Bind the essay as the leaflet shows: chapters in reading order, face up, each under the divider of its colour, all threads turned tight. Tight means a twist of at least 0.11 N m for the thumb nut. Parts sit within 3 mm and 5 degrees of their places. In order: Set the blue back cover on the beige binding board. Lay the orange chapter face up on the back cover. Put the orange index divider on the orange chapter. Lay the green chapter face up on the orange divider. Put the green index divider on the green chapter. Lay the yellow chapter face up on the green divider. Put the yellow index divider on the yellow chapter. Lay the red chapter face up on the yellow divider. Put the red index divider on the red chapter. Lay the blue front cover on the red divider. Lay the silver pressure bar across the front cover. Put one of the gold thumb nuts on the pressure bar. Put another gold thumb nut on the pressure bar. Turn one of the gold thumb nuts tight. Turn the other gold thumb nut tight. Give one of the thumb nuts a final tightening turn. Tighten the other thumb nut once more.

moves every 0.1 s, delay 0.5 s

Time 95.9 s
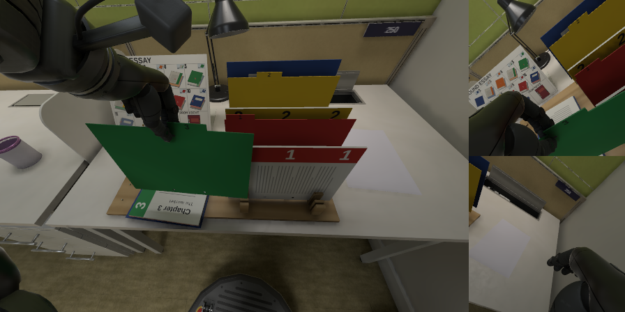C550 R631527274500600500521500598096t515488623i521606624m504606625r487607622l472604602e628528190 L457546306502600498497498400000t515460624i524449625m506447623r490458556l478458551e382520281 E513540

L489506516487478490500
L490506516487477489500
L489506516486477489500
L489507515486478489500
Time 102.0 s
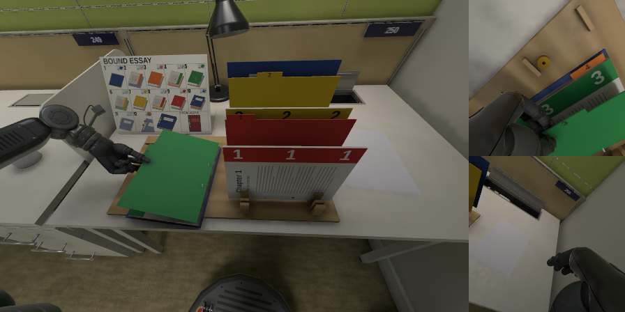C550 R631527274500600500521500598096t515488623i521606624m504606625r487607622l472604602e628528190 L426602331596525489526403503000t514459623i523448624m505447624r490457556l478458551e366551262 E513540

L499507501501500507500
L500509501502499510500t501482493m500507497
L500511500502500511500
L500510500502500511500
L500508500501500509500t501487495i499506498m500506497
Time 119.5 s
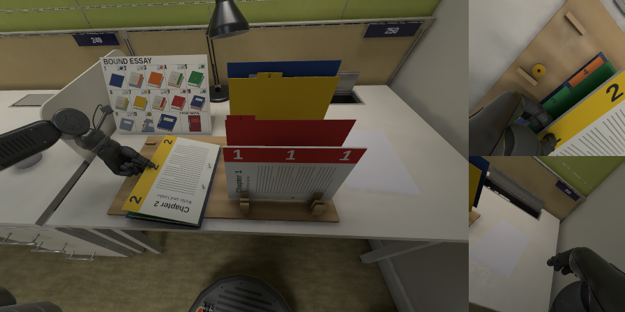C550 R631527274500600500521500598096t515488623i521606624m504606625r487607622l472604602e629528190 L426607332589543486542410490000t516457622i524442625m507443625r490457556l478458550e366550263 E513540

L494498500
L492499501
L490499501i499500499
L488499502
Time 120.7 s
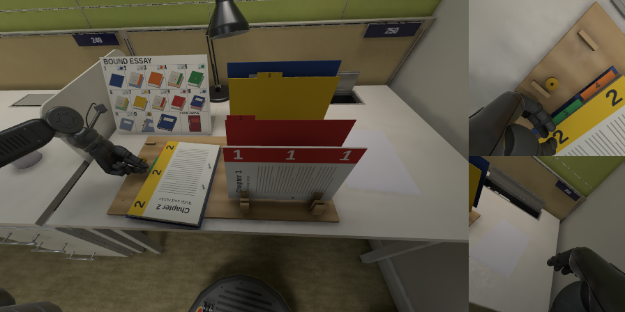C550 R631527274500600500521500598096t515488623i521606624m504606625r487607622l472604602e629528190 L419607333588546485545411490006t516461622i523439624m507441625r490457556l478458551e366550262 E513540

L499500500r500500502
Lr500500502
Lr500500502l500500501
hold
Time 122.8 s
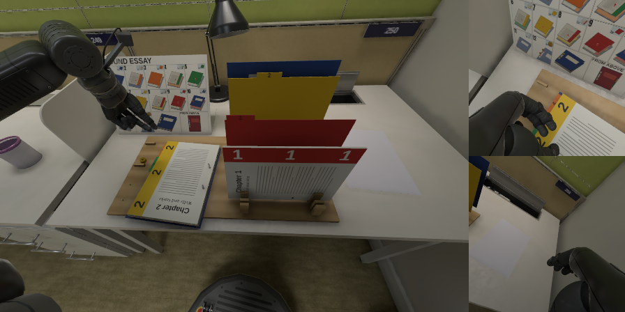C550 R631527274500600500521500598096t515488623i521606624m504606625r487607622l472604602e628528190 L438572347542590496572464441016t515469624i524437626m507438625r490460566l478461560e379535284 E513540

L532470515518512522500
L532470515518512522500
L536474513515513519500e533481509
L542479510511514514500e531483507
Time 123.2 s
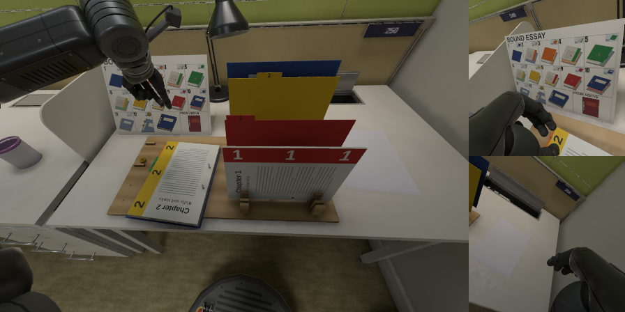C550 R631527274500600500521500598096t515488623i521606624m504606625r487607622l472604602e628528190 L451558356511598516565506424016t515469624i524437626m507438625r490460566l478461560e394523295 E513540

L551486505505515508500e532488508
L560493501499516502500e536493510
L567498498494517499500e538496510
L570499496492518497500e539500510
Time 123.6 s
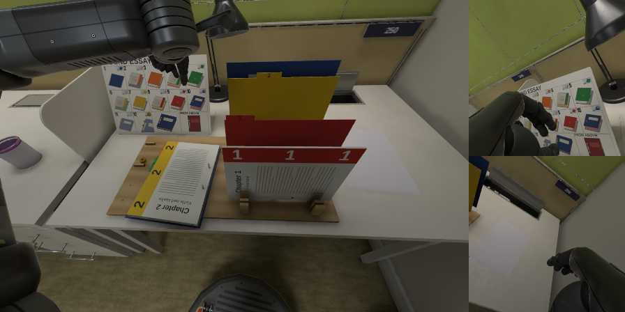C550 R631527274500600500521500598096t515488623i521606624m504606625r487607622l472604602e628528190 L465545364484590541542544421016t515469624i524437626m507438625r490460566l478461560e409514300 E513540

L568501496493517497500e540503509
L565504496493515497500e542505508
L556507496495511497500t500501500m500499500e540506506
L543509496497507498500e533505503
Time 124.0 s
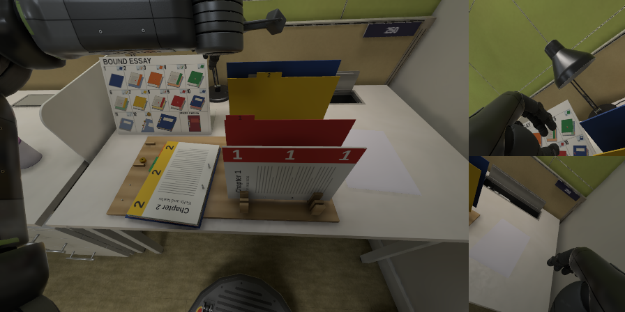C550 R631527274500600500521500598096t515488623i521606624m504606625r487607622l472604602e628528190 L488540366485586549519551416016t515469624i524437626m507438625r490460566l478461560e424510305 E513540

L528508497
L511504498500501499500
hold
hold
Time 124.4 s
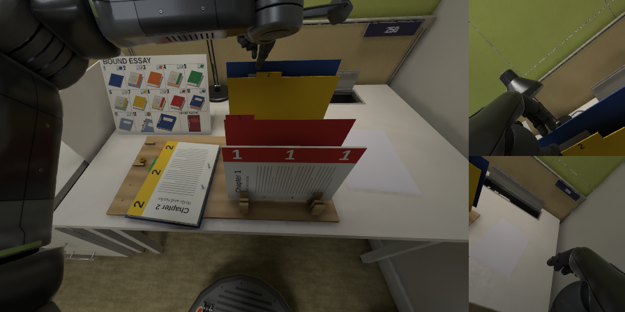C550 R631527274500600500521500598096t515488623i521606624m504606625r487607622l472604602e628528190 L520542365499592540499540408016t515469624i524437626m507438625r490460566l478461560e441512308 E513540

hold
hold
hold
L498498499
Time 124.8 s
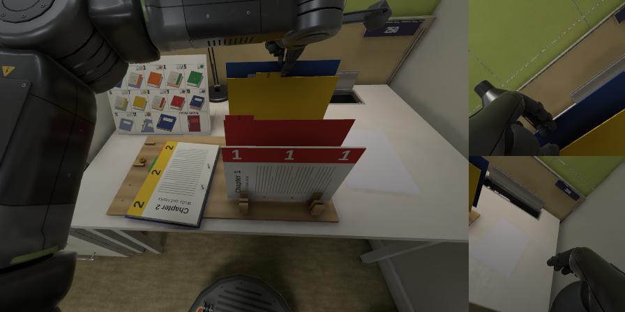C550 R630527274500600500521500598096t515488623i521606624m504606625r487607622l472604602e628527190 L528545364501592539496539408017t514470624i524437626m507437625r490460566l478461560e447513308 E513540

hold
hold
hold
L499503499t501499500
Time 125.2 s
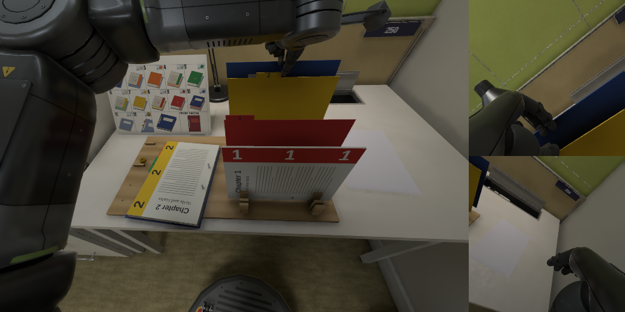C550 R631527274500600500521500598096t515488623i521606624m504606625r487607622l472604602e628528190 L528545364501592539496539408017t514470624i524437626m507437625r490460566l478461560e447513308 E513540

L499507498t501500500i499501500
L498510498t501496499i499503499m500502499l500500499
L498511498t500498500i500502500m500502500l501500500
L498513498t500498500i500502500
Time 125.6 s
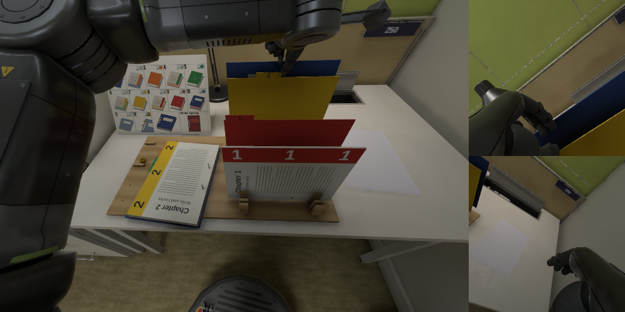C550 R631527274500600500521500598096t515488623i521606624m504606625r487607622l472604602e628528190 L528545364501592539496539408017t514470624i524437626m507437625r490460566l478461560e447513308 E513540

L499513498t500494498i500503499m500503499r500499498l500499499
L499511497t500497500i500502500m500503500r500500501l500499500
L498508496t500497499i500502499m500502499r499500500
L498504497t500503502i500500501m500500501r500500501l500500501
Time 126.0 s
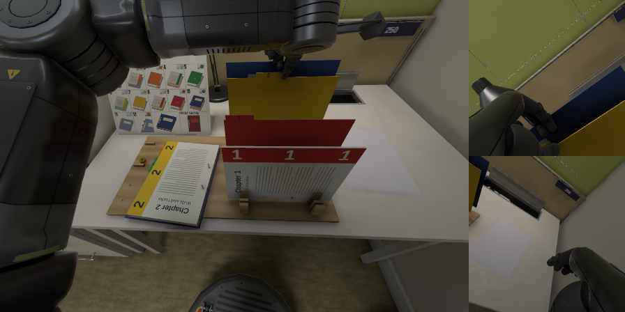C550 R631527274500600500521500598096t515488623i521606624m504606625r487607622l472604602e628528190 L528549363501592539496539408013t515467624i523439625m507438625r490460566l479461559e447515309 E513540

Lt500501500i500501500m500501500
Lt501493498i499504499m499504499r500500498l500500498
Lt500497500i500504500m500504500r500500501l500501500
Li500503501m500504501r500500501
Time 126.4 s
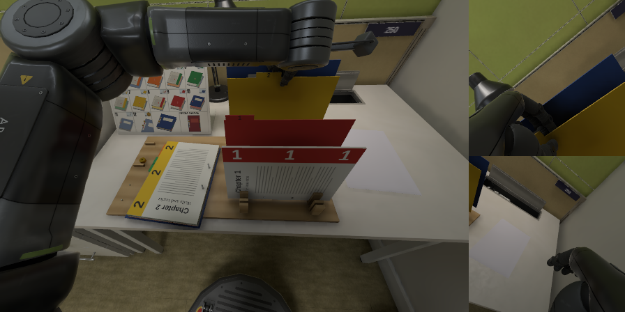C550 R631527274500600500521500598096t515488623i521606624m504606625r487607622l472604602e628528190 L528554362501592539496539408007t515463623i524442625m507441624r490460566l479460559e447517310 E513540

Lt499505502i501503501m500503501
Li500505500m500505500
Lt500494498i499504498m500503498r500500499l501499500
Lt501484495i498507497m499506497r500500497l501499498
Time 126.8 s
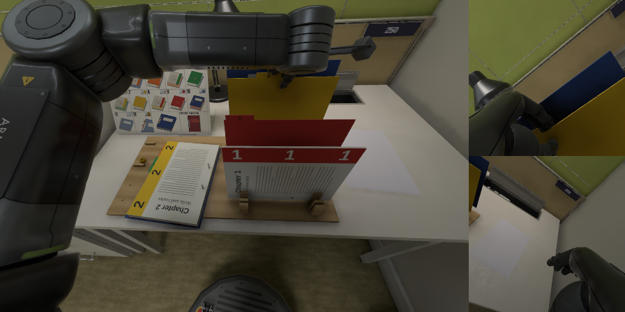C550 R631527274500600500521500598096t515488623i521606624m504606625r487607622l472604602e628528190 L528555362501592539496539408001t516461623i523445625m506444624r490460565l478461558e447517310 E513540

Lt502477492i498508496m499508496
Lt502480493m499508496r500500497l501500497
Lt502482493i498509496m500509495r500500497
Lr500500497l500500498
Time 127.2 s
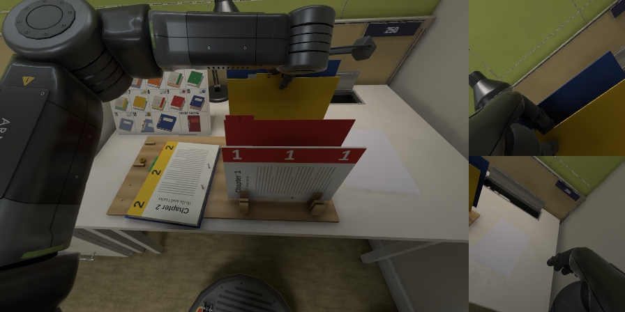C550 R631527274500600500521500598096t515488623i521606624m504606625r487607622l472604602e628528190 L528555362501592539496539408000t515463624i523449625m506448625r490460566l479461559e447517310 E513540

Lr500500497l500500498
hold
Lr500500497l500499498
L498495500496500500500
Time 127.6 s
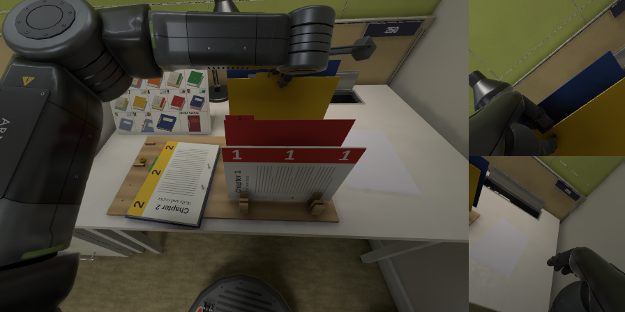C550 R631527274500600500521500598096t515488623i521606624m504606625r487607622l472604602e628528190 L528555362501592539496539408000t515460624i524448625m506448625r490460562l479461556e447517310 E513540

L498489501488500500500r500499498l500499498
L496483502482500501500
L493478503477500501500e509491495
L485474503478500501500r499499499l500499499
L475472503484501500500
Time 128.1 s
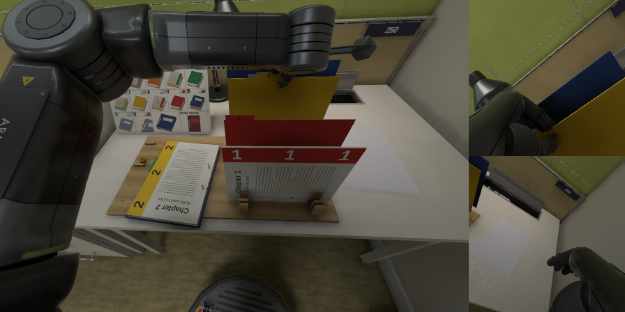C550 R631527274500600500521500598096t515488623i521606624m504606625r487607622l472604602e628528190 L528555362501592539496539408000t515461624i524449625m507448625r490460559l479460553e447517310 E513540

L460476504490500500500
L445482505r500499499
L435489504e446500496
L430495503e441503493
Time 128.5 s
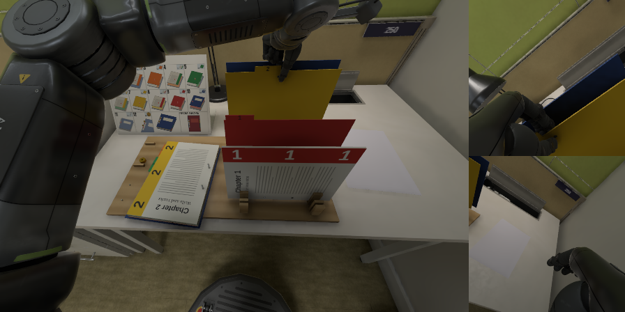C550 R631527274500600500521500598096t515488623i521606624m504606625r487607622l472604602e628528190 L525546363500600508496508400000t515461624i524449625m507449624r490459557l478459552e449514309 E513540

L428498503e441508490
L428498503e445510487
L428498503e447512483
L429498503e453513482
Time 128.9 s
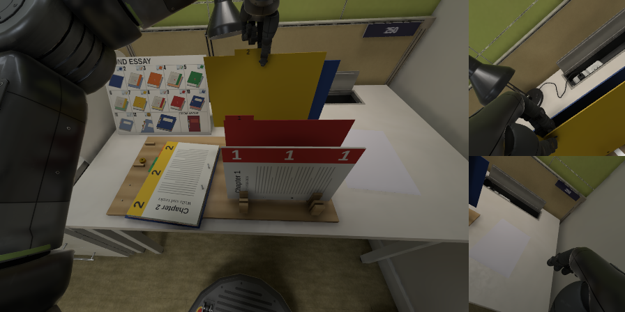C550 R630527274500600500521500598096t515488623i521606624m504606625r487607622l472604602e628528190 L507539364500600499496499400000t515461624i524449625m507449624r490458556l478458551e433513308 E513540

L434500501498498499500e460513482
L443502497496494497500e467512483
L457503492493489495500e477508486
L471506487490484492500
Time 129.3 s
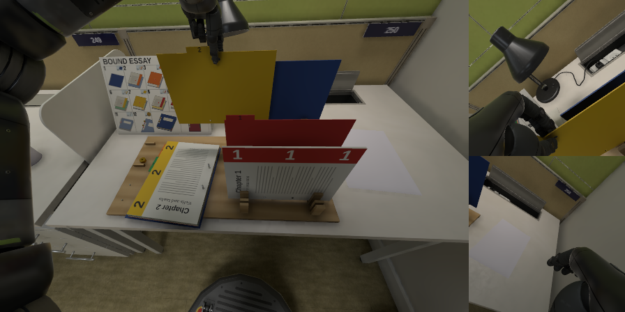C550 R631527274500600500521500598096t515488623i521606624m504606625r487607622l472604602e628528190 L477539365500600499496499400000t515461624i524449625m507449624r490458556l478458551e408517302 E513540

L481508483488481490500i498507497r500499499
L486508481487479489500
L487509480486478489500
L487510480485477489500
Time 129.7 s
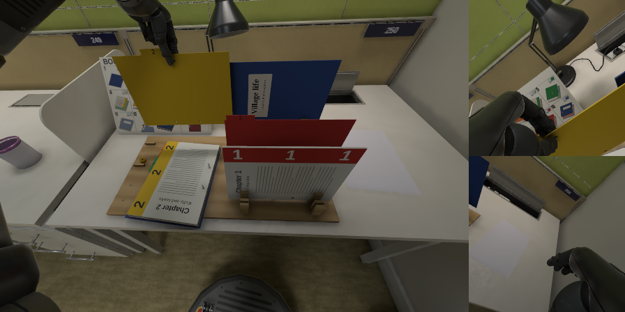C550 R631527274500600500521500598096t515488623i521606624m504606625r487607622l472604602e629528190 L449540364505600494505494400000t515461624i524449625m507449624r490458556l478458551e394522295 E513540

L487510480486478489500
L487510480486478489500
L487509479486478489500e486508488
L487510479486478489500e485508486
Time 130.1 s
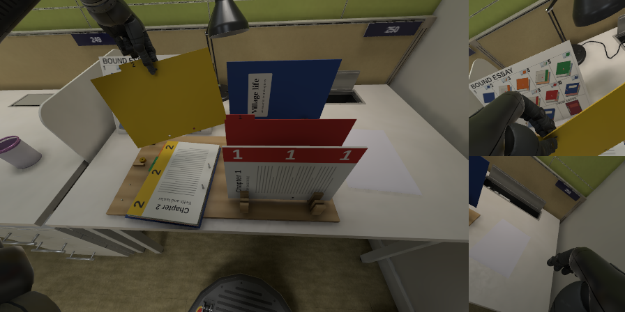C550 R631527274500600500521500598096t515488623i521606624m504606625r487607622l472604602e628528190 L444543357522596482528476407000t515461624i524449625m507449624r490457556l478458551e389525292 E513540

L487510479486478489500e484511485
L487511478486478489500e484512484
L488511478486478488500
L488511478486478488500
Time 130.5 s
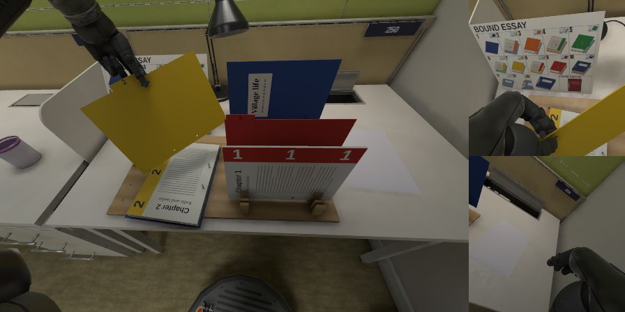C550 R631527274500600500521500598096t515488623i521606624m504606625r487607622l472604602e628528190 L439548347548584474552449431000t515461624i524449625m507449624r490457556l478458551e384529287 E513540

L489513480487480488500
L490518483488484488500
L491527488490489487500
L492536494493494485500
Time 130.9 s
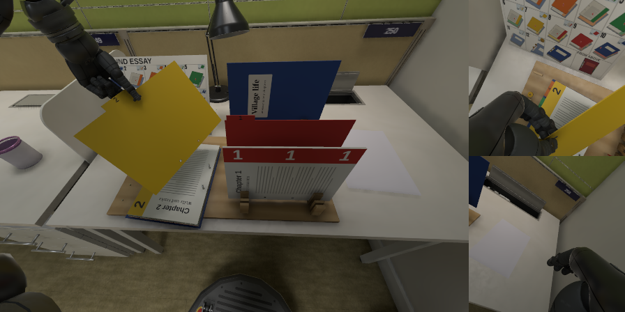C550 R631527274500600500521500598096t515488623i521606624m504606625r487607622l472604602e628528190 L435552338569569478559429463000t515461624i524449625m507449624r490457556l478458551e376535280 E513540

L494541498496497484500
L495543500498499484500
L495541500498500486500
L496535500498500488500t502481492
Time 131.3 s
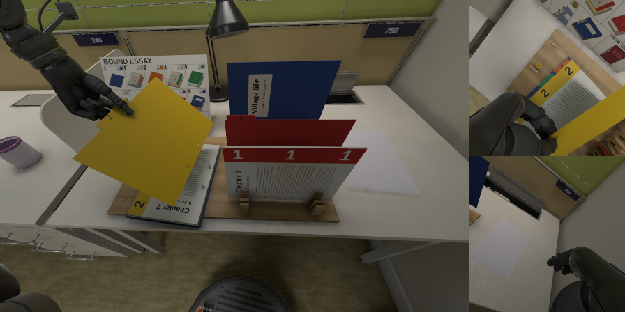C550 R631527274500600500521500598096t515488623i521606624m504606625r487607622l472604602e628528190 L432558332583554486553416488000t515461624i524449625m507449624r490457556l478458551e370542270 E513540

L497523501499500492500
L498511500
hold
hold
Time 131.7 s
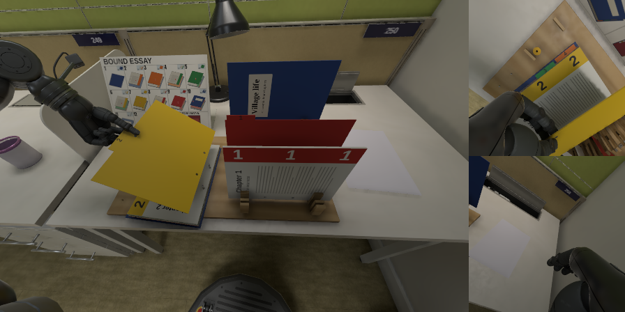C550 R631527274500600500521500598096t515488623i521606624m504606625r487607622l472604602e629528190 L430575331594533487532405495000t515461624i524449625m507449624r490457556l478458551e366548262 E513540

hold
Li498506498
hold
L502499501
